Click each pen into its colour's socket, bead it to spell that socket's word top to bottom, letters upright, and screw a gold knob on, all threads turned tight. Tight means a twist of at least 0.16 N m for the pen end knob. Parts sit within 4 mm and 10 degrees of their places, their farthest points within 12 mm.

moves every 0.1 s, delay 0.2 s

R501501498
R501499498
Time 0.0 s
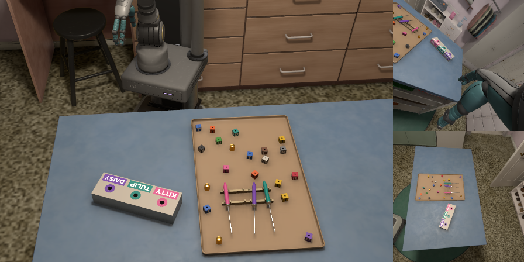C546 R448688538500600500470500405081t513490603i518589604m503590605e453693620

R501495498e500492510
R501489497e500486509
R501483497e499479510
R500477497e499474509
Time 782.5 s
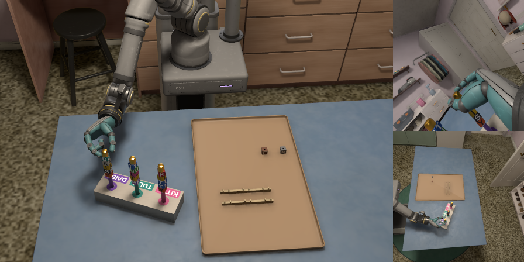C546 R444703434558503418418499442011t513523604i513556605m505537558e466653538

R494507499503458501500m500500502
R496506500503471500500
R499504501502484500500m500500502
hold
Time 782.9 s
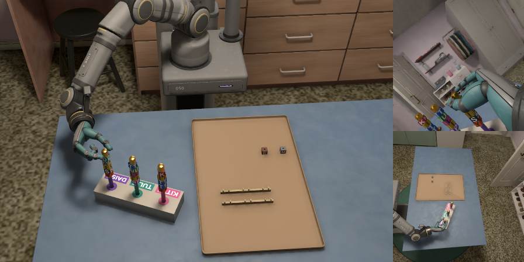C546 R444704434588505452452499412011t513523604i513556605m505537560e456665534

R500502500
Rm500499501
hold
hold
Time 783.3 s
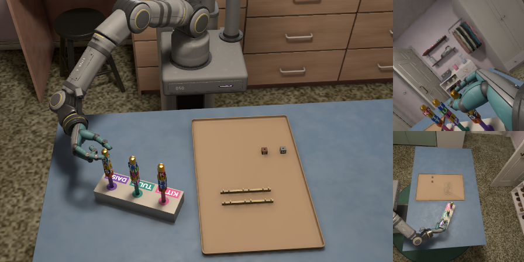C546 R444705434592505461461500408011t513523604i513556605m506537562e454671532

Rt500503500i500497500
R500501500500502500500t499504500i500495500
R501500501500507500500t499504500i500495500
R502500502499516500500t500502499i500497499
R503499503499530500500t501506498i501494498m500500498
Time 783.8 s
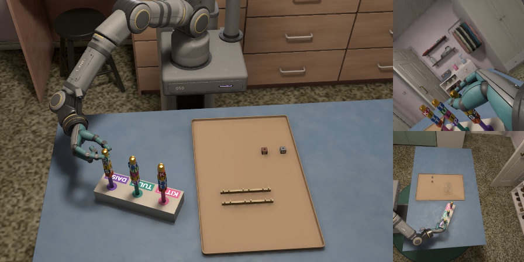C546 R443705434591505460460500408006t513526604i513553606m506536562e454671532

R505499505499542500500t501509497i501490496m500500497
R507500506500550500500t501508498i501492498
R509502506501552500500t503509498i501492498m500500497
R510503505502553500500
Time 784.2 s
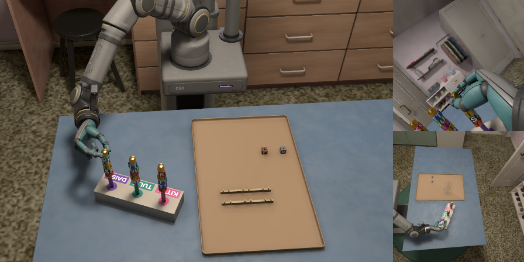C546 R443704434574503432432499426004t511527604i513551605m506536560e458660536

R510503504502553500500t505509498m500500497
R510502502501554499500
R509502500500557499500m500500497
R510502499500559499500
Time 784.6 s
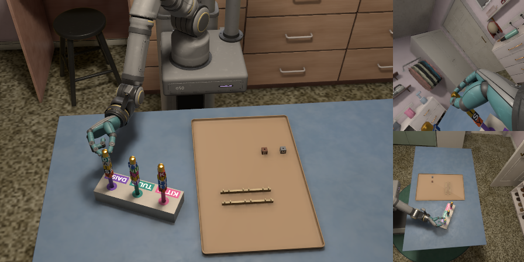C546 R444704435526504403403499474003t511528604i513551605m506537557e471650538

R510503499501558499500
R509504499502552499500t502509497i502489496m500501498
R507504500502541499500
R505504501501526499500
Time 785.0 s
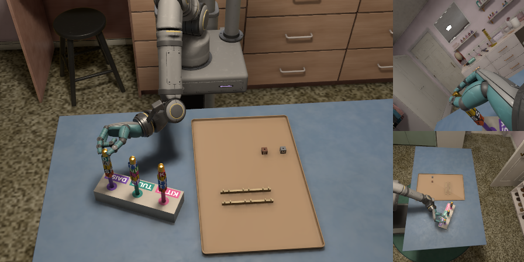C546 R445704434466504406406500534003t514529604i513551605m506537555e482654529

R503503502500509499500
R500502502499492500500t500505499i501493498
R497501503499474500500t499501500i500499500
R494501503499460500500t499499500i500501500
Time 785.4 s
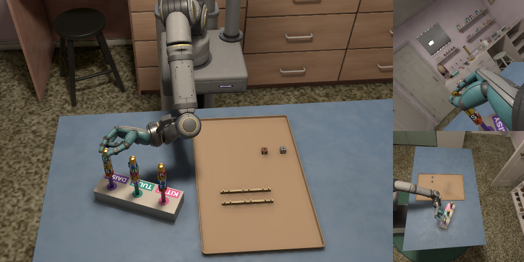C546 R445704435442506419419500558003t515529604i513552605m506538553e487662521

R492501503500449500500t499499500
R492502503501443500500t500498500i500501500
R492504503502443499500t500498500i500502500
R493506503503444499500t500498500i500503500m500499502
